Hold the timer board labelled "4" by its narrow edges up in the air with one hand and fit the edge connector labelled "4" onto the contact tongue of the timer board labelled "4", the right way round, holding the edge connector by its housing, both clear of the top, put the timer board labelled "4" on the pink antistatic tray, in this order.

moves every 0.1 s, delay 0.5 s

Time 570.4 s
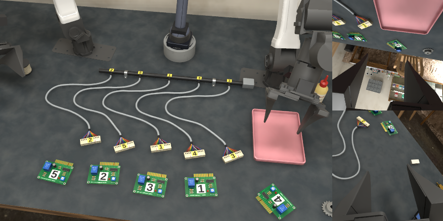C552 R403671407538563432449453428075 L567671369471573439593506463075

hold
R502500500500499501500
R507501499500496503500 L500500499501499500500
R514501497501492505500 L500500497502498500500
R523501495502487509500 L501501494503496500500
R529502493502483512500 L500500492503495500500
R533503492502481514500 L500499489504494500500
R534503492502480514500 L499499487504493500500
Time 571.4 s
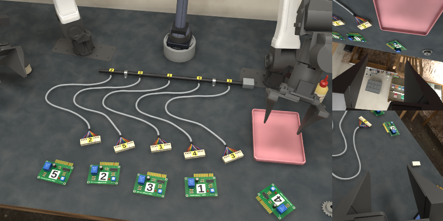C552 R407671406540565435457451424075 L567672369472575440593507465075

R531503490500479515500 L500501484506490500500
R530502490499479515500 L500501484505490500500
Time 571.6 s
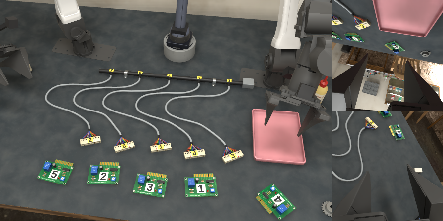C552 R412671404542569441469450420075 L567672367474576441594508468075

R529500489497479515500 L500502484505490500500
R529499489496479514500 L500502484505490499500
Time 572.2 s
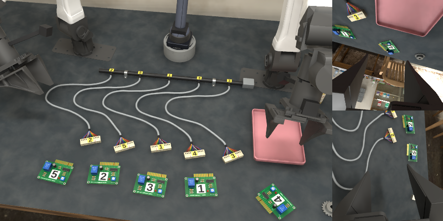C552 R429674400544579458511449415075 L568674360483582445598510485075

R534502486496479513500 L500503483503489499500
R535503486496479513500 L500504484503488499500
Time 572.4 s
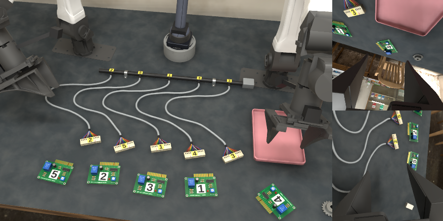C552 R435674399544582463525450417075 L568675357487584447599510491075

R535503485495478513500 L500504484503488499500
R537503484494478513500 L499505483503488498500
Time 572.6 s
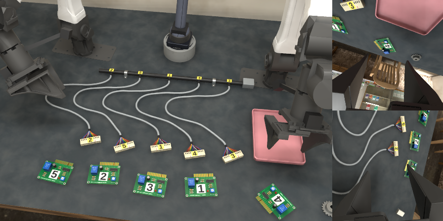C552 R440673397542585467539450423075 L568675355490585448600510498075

R539503483494479513500 L499506483502488498500
R542504483493479513500 L499506483502489498500
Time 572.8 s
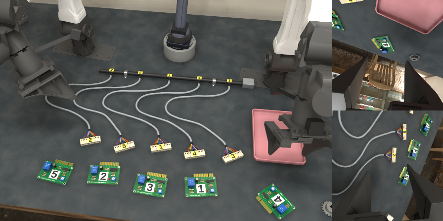C552 R445674395540587470551452429075 L568676352494586449599509504075

R543504482493480512500 L500507484502489498500
R545505482492480513500 L500507483501489498500
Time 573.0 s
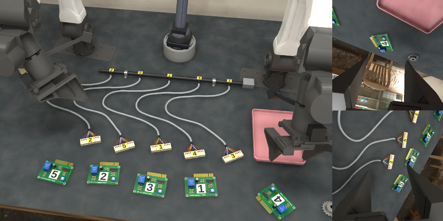C552 R451674393537589473563455437075 L568677349498587450599509511075

R547507480491480513500 L500508483501488498500
R550510480490480513500 L499509482501488498500
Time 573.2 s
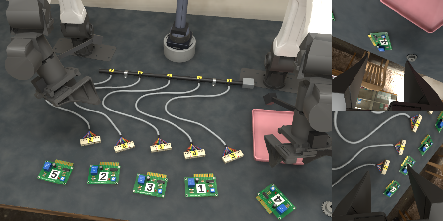C552 R458675391534591475574458447075 L568678347503587451598507518075

R553511479490481513500 L499509482501488497500
R556512479489481513500 L499509483500488497500
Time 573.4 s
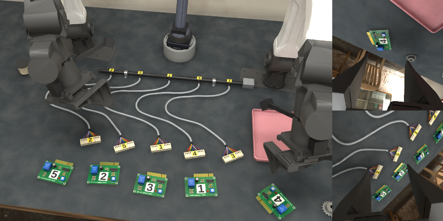C552 R465676388530592475582462458075 L568679344506588452597506525075

R559513478488482514500 L500510483500488497500
R561515477487483513500 L500510484500489497500
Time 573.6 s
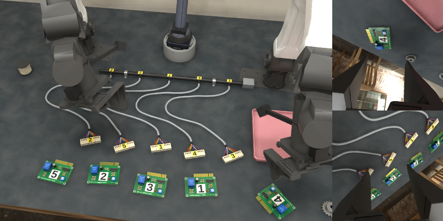C552 R472676386526593475589467469075 L568681342511588453595505531075

R562517477486484513500 L500510484500490497500
R559517478487486512500 L499509486500492498500
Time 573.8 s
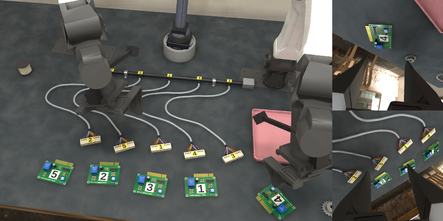C552 R481678382522594472594472481075 L568682339515588455593504538075

R555517481487488511500 L499508488500493498500
R547514483489490508500 L500506491500494498500
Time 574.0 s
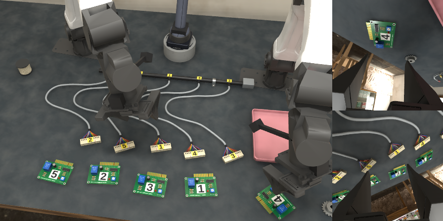C552 R490680379518593468597479493075 L568684336519588456590502544075

R536511487491493506500 L500504493
R524507491494495504500 L500503495500497499500
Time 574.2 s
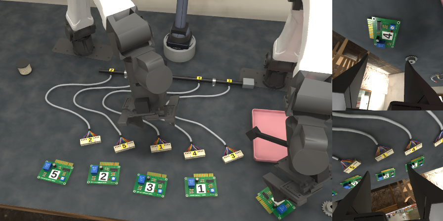C552 R500683375514592463599486503075 L568686333523587457587501549075

hold
hold
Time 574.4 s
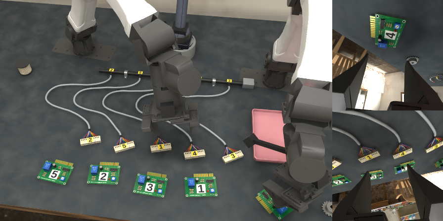C552 R509685371511590457599494511075 L568687331526587458585501553075

L499500499
hold
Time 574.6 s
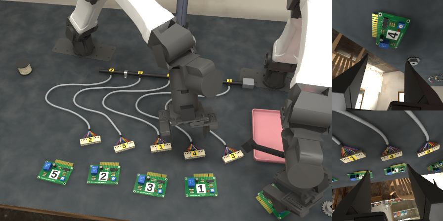C552 R516687369509588453599498516075 L568688330528587458583500555075

R502506497499499501500 L499503499500500499500
R501510496 L499507498500501499500
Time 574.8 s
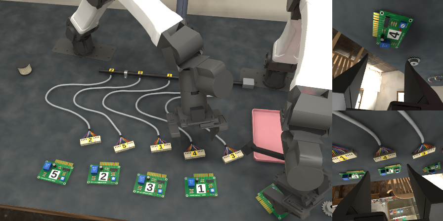C552 R518688369509587451598500517075 L568688330528587459583500556075

R498517496500498502500 L500515498499502498500
R494525497502497504500 L501524500498503498500
R492531498 L501529503
R492533498503498504500 L501529505500502498500
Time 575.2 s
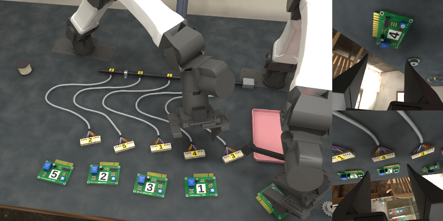C552 R518688369509587451598500517075 L568688330528587459583500556075

R493529498 L500524503500502498500
R495523498 L501519503
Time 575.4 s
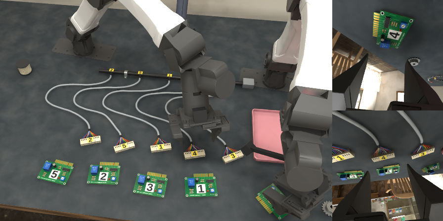C552 R518688368509586450598500518075 L568688329528586458583501556075

R497516499501499501500 L500513502
L500511503
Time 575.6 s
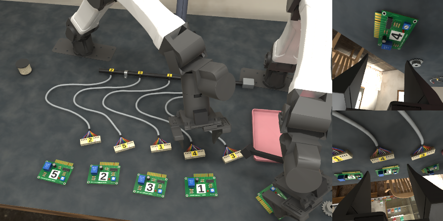C552 R518691367509587451598501520075 L568692329528585456584501555075

hold
hold
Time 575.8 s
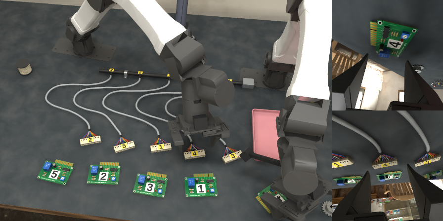C552 R517696367508587452598503520075 L568696329528585455584501554075

R497510501502499501460 L501511503501501499460
R498510501502499501460 L500511503501501499460
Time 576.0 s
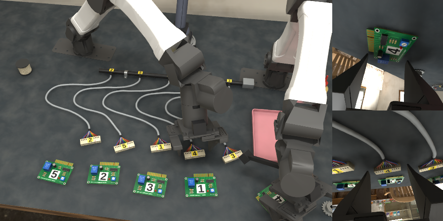C552 R517698367507587452598503521075 L568697329528585455584501553075

R498509501502500501460 L500511503502500499460
R500509501501500500490 L501511504503500500460
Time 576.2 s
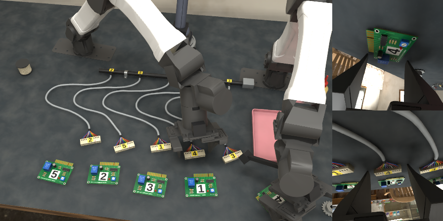C552 R517698366508587452598503521075 L568697329528584454584501553075

R500508501501500500490 L501510504503500500490
R499503501502500500490 L499504505502501500490
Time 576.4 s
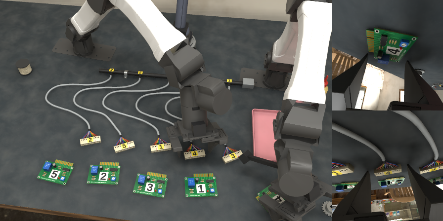C552 R517698366508587452598503521074 L568697329528584454584501554075

R499497502502500499500 L498497505502501500490
R500487504503500497500 L497486508499503502500
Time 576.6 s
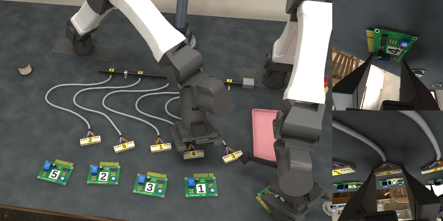C552 R516698366507587452598504521051 L568697329529584453585501553050

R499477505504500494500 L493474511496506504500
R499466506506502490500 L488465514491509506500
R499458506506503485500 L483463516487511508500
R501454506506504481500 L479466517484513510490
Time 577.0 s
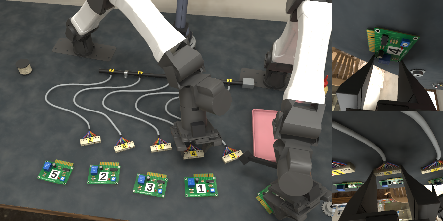C552 R516698366507587452598504521051 L568697329529584453585501553050

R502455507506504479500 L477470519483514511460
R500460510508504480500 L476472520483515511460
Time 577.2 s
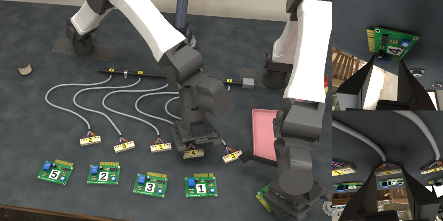C552 R516697368508589455598502521051 L568695330526584452586503551050

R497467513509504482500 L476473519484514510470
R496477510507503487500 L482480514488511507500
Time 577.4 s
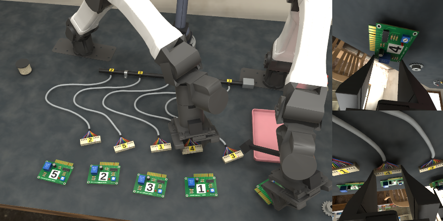C552 R515693370513591460598495520051 L566688333520581445588510546051

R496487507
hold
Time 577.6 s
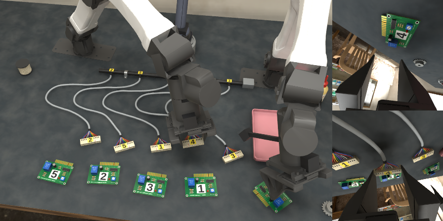C552 R516685370523589462597482518051 L562682336510576436590520538030

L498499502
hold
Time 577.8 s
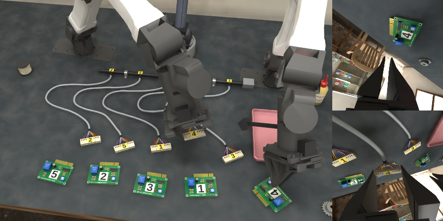C552 R516680372533588465594471515051 L558678339500570429592529528000

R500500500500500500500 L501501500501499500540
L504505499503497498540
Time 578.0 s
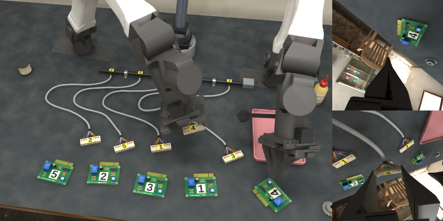C552 R516678373536587468593466513051 L556675340495566425592532523000

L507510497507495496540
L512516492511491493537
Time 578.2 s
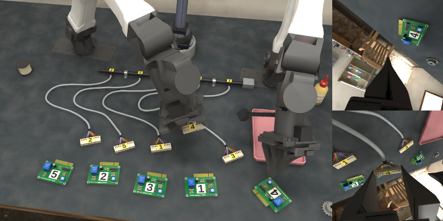C552 R516678373536587468593466513051 L556675340495566425592533523000

L514519488513489492500
L517521487515486491500
